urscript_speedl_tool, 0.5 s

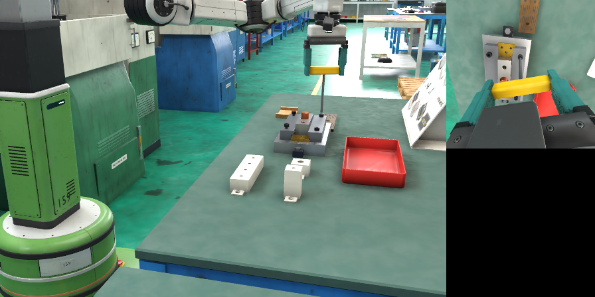R 276 211 1323, 0 100 0, 100 0 2, 83. Base. Camera 398, 0 31 95, 100 1 0

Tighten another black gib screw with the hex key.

speedl(in_tool([0.000, 0.001, 0.013, 0.00, 0.00, 0.03]), a=5)
rq_move(57)
set_base([0.000, 0.000, 0.000])
